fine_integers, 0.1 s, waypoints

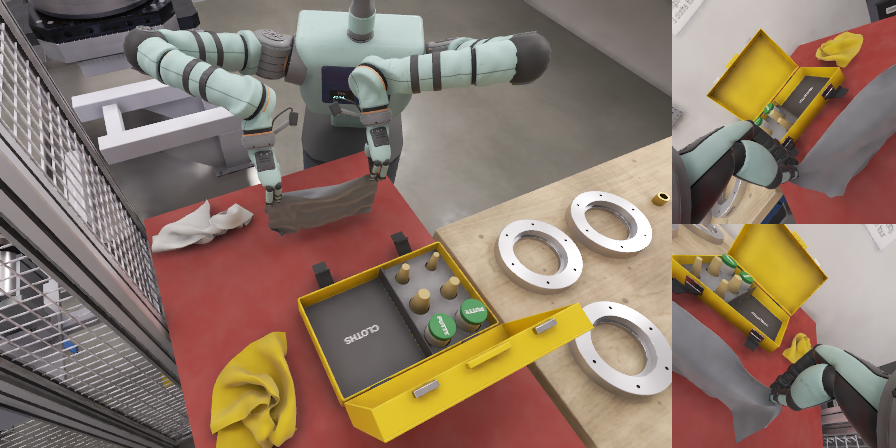R 512 -167 152, 0 0 -100, 96 27 1, 0, tips 11 32 105, 17 40 105, 2 41 105. L 431 43 151, 1 0 -100, -93 -36 -1, 0, tips 12 -32 105, 18 -41 105, 6 -40 104. Base. Camera 1039 -32 792, -59 0 -81, -5 100 3
51220,-16672,15168,18927,25046,80,0,1148,3238,10499,1749,4036,10492,151,4130,10550,43069,4290,15134,-25856,17750,-52,0,1154,-3186,10453,1818,-4063,10502,580,-4035,10428,0,0,0

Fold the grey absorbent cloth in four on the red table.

49316,-18279,15170,18989,25155,-108,0,1627,6161,9098,1560,2233,9591,413,3317,10022,40198,2660,15144,-25881,17756,7,0,1637,-5940,9094,1582,-2498,9689,436,-3338,10014,16,10,0
